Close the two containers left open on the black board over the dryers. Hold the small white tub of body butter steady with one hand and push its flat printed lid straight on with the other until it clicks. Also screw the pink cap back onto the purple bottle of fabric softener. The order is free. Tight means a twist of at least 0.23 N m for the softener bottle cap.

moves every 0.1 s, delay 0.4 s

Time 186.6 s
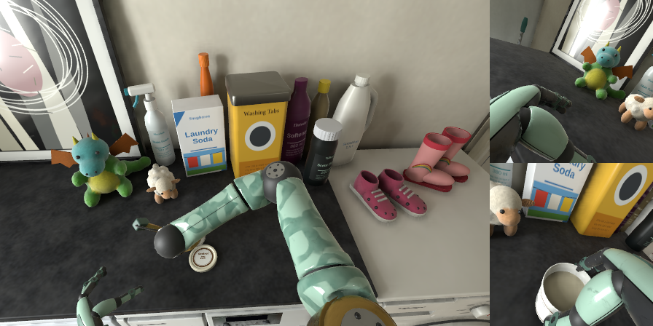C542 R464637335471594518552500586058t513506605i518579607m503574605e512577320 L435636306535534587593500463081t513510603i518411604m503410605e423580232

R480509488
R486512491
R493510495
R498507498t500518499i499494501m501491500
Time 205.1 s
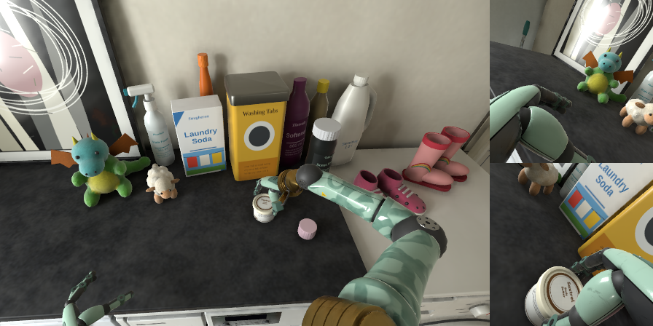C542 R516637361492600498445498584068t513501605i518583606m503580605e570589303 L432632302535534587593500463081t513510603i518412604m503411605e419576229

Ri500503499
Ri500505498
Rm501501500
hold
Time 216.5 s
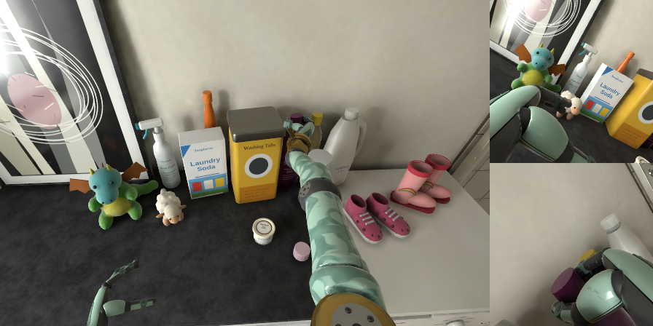C542 R540608422463511592593500537016t513524603i517553604m503553604e536587321 L446637306576526559562500421081t513510603i518411604m503411605e421585229

R499485489
hold
R500494490
hold
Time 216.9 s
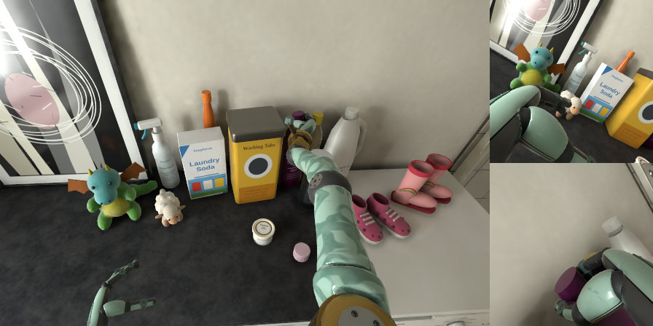C542 R540605421463511592593501537013t511525603i518553604m504550603e539581318 L446637305576526559562499421081t513510603i518411604m503411605e420584227

hold
Rt505522492
hold
R500490491
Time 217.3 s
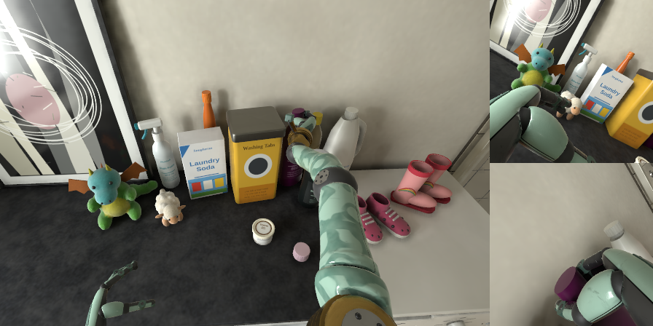C542 R540603421463510592593501537013t511525603i518552604m504550603e540580320 L446637305576526559562500421081t513510603i518411604m503411605e421584228

R500481490
R501470490
R501459491t506522492i499481492
R501453491500500499500
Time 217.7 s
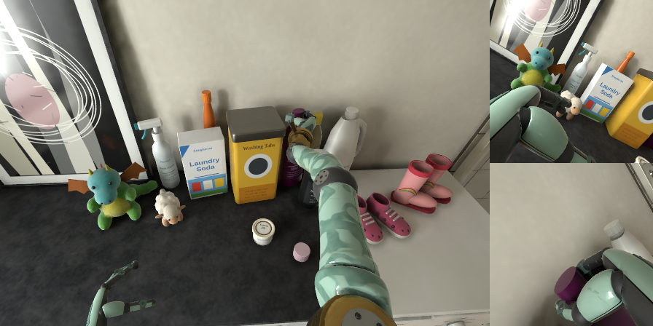C542 R540602421463510592593501537013t511525602i518553604m504550603e540579319 L446637305576526559562500421081t513510603i518411604m503411605e420584227

R501452491
R501451491
R501451491
R500454491
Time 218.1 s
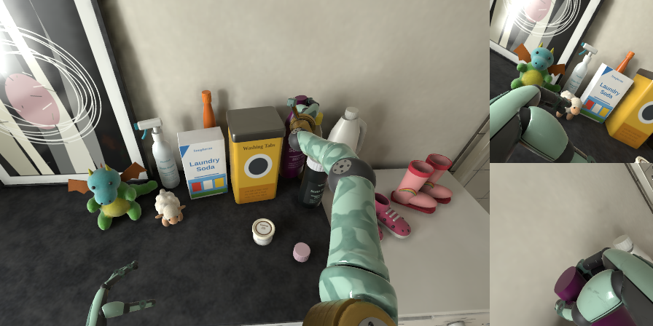C542 R540588420463511592593501537013t512525603i520551604m504550603e546571317 L446637305576526559562500421081t513510603i518411604m503411605e420584227

R500458490
R501461488
R502462486
R503466483t506522492i497483494
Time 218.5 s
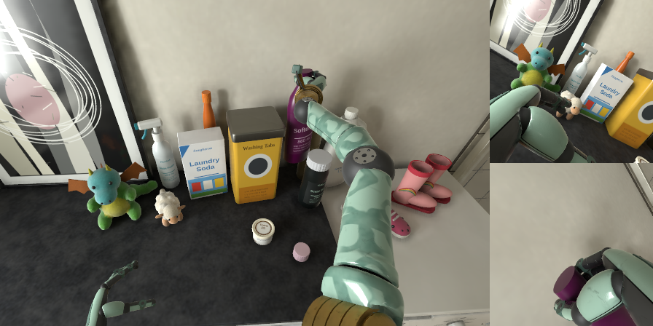C542 R541570420463511592593501537012t512525603i520551604m504550603e548566316 L446637305576526559562500421081t513510603i518411604m503411605e420584227

R503472479
R505482476500500499500
R506493473
R506499470e523522495
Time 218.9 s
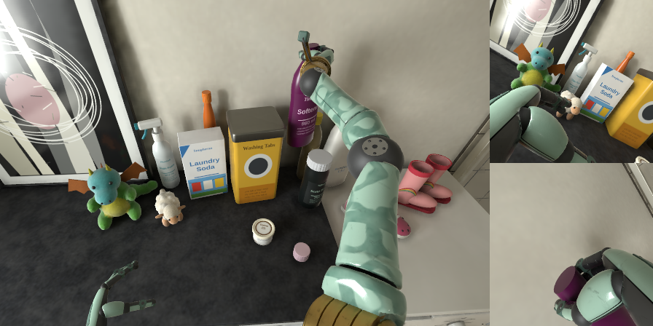C542 R541554418463511592593500537012t512525603i520551604m504550603e548559314 L446637305576526559562500421081t513510603i518411604m503411605e420584227

R505500468e520536498
R506499466
R505499463t507522492i497481492
R503497460
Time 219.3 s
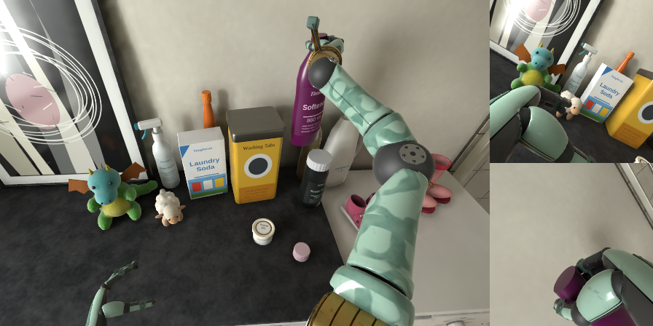C542 R543548410463511592593500537013t513525603i520552604m504550603e555559310 L446637305576526559562500421081t513510603i518411604m503411605e420584228

R500496459
R494500461500499500500i501483494m500497499e507515493
R488506463500498500500e509511491
R482511466500497500500e507510492
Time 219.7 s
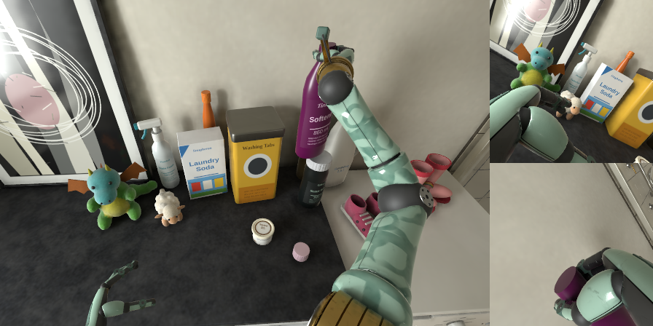C542 R545549394463511592593500537012t513525603i515552604m504549603e563580308 L446637305576526559562500421081t513510603i518411604m503411605e420584227

R478515470500497500500e508505492
R472517474499497500500
R466519478499496500500
R461517480500495500500
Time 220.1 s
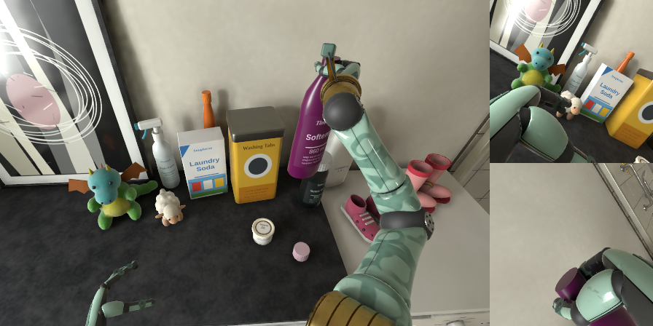C542 R542551381461510592592499539012t514525603i514552604m504549603e566586306 L446637305576526559562500421081t513510603i518411604m503411605e420584228

R459515482499495500500
R458513484499496500500t505522492m500498499
R458513485499496500500
R458515484499496500500
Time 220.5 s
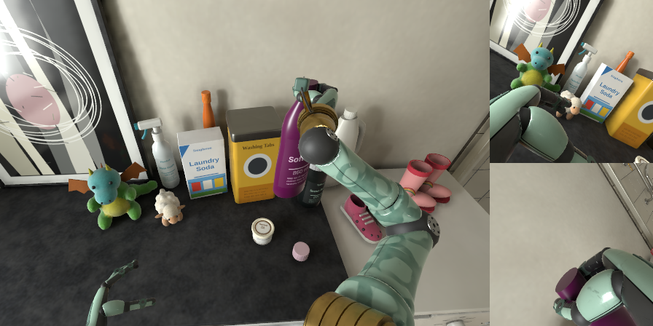C542 R526560370456510589590499544012t514525603i514552604m504549603e567586305 L446637306576526559562500421081t513510603i518411604m503411605e420585228

R459516484499496500500
R461517482499496500500
R462517479499497500500
R463517476499497500500
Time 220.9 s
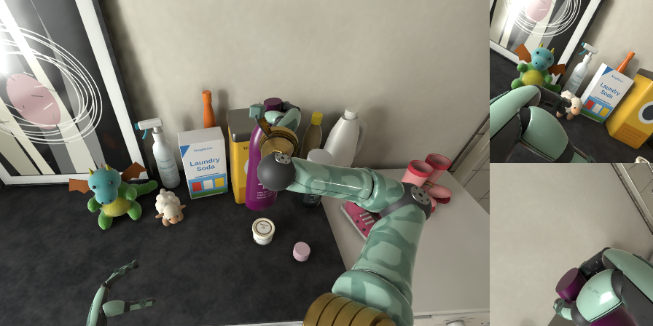C542 R510566365452510587587499548012t513525603i514552604m504549603e564578309 L446637306576526559562500421081t513510603i518411604m503411605e421585228

R464518472499496500500e451475506
R467519469499496500500t504522492i502482493e445465496
R472517468499497500500e441465487
R476516467500497500500e443476483
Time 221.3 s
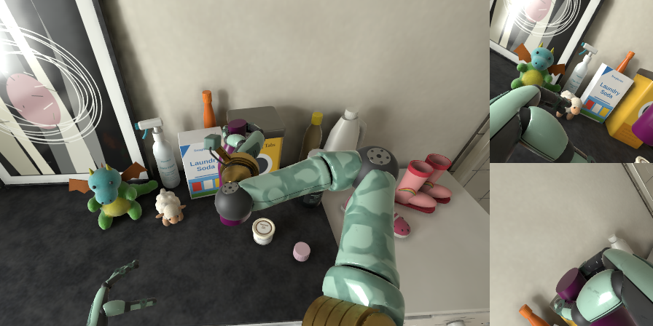C542 R491576356448510585585500553012t513525603i514552604m504549603e544563317 L446637306576526559562500421081t513510603i518411604m503411605e421584228

R479517467500496500500e447487481
R482517470499497500500e454496481
R485517474499497500500e462502483
R488519477499497500500e467507485
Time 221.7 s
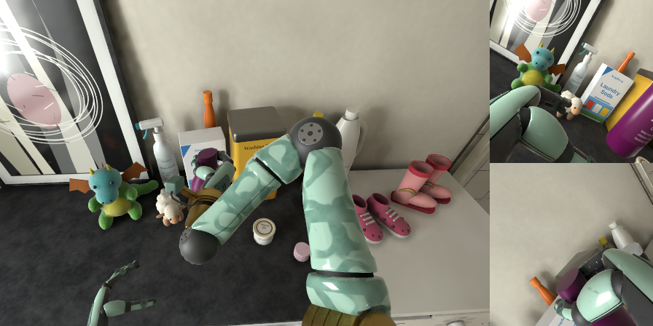C542 R479584345444510582582500557012t512526602i514552604m504549603e526552315 L447637306576526559562500421081t513510603i518411604m503411605e422585229

R491523481499498499500e469512486
R493524485e472514486
R496523489e477514488
R498519493e483512490
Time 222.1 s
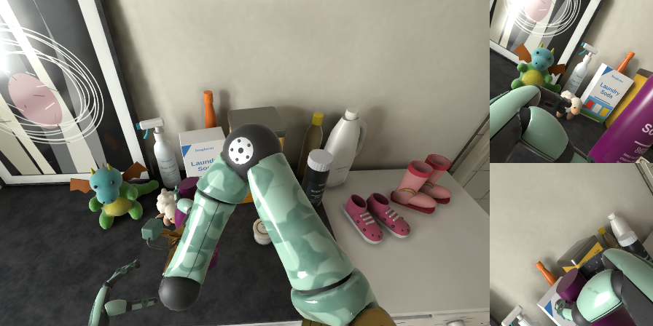C542 R471594333439510579579500561012t512526602i514552604m504549603e501550306 L447637306576526559562500421081t513510603i518411604m503411605e422585230

R500514496e489508493
R501509497e493504494
R501505497e495503495
R501503497499500500500t503511497i502490497m500499500e497501497
